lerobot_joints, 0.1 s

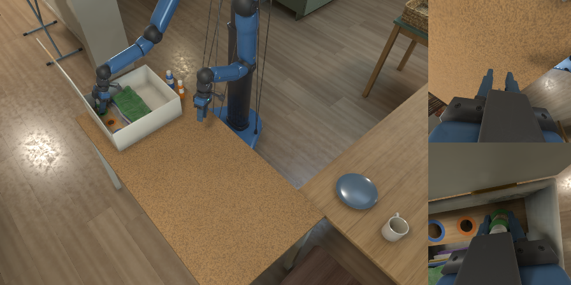R joints -3 35 50 -1 -61 3, 720 -191 76, 40 0 -92, 0 -100 0, 37. L joints 8 -12 132 -5 -105 -74, 384 275 169, 23 12 -97, -87 -41 -26, 30. Torso joints 737. Base. Camera 990 1158 1408, -36 -47 -81, -78 63 -2
{"right_j1.pos": -2.5, "right_j2.pos": 34.7, "right_j3.pos": 50.5, "right_j4.pos": -1.1, "right_j5.pos": -61.5, "right_j6.pos": 2.7, "right_grip.pos": 40, "left_j1.pos": 7.6, "left_j2.pos": -12.2, "left_j3.pos": 132.0, "left_j4.pos": -4.9, "left_j5.pos": -105.4, "left_j6.pos": -74.5, "left_grip.pos": 32, "t1.pos": 737.2, "forward.pos": 0.0, "left.pos": 0.0, "turn_left.pos": 0.0}

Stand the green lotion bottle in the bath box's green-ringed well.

{"right_j1.pos": -2.5, "right_j2.pos": 34.6, "right_j3.pos": 49.7, "right_j4.pos": -1.2, "right_j5.pos": -60.3, "right_j6.pos": 2.7, "right_grip.pos": 36, "left_j1.pos": 7.6, "left_j2.pos": -12.2, "left_j3.pos": 132.1, "left_j4.pos": -4.9, "left_j5.pos": -105.4, "left_j6.pos": -74.5, "left_grip.pos": 32, "t1.pos": 737.2, "forward.pos": 0.0, "left.pos": -0.1, "turn_left.pos": 0.0}
